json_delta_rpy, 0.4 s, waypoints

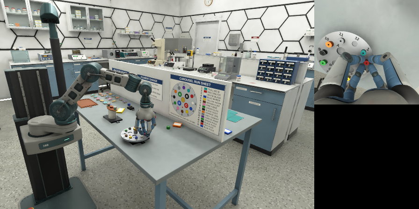R 475 452 901, 0 -1 -100, 96 -27 0, 19, tips 0 -19 157, 19 0 157, 0 19 157, -19 0 157. Base. Camera 1244 -119 1407, -72 61 -33, 64 76 2

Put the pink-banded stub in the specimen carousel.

{"arm": {"position": {"x": -12.7, "y": -18.8, "z": 57.4}, "grip": 0.13, "thumb": {"thumb_x": 0.0, "thumb_y": -0.1, "thumb_z": 0.0}, "index": {"index_x": 1.0, "index_y": 0.0, "index_z": 0.0}, "middle": {"middle_x": 0.0, "middle_y": 1.0, "middle_z": 0.0}, "ring": {"ring_x": -1.0, "ring_y": 0.0, "ring_z": 0.0}}}
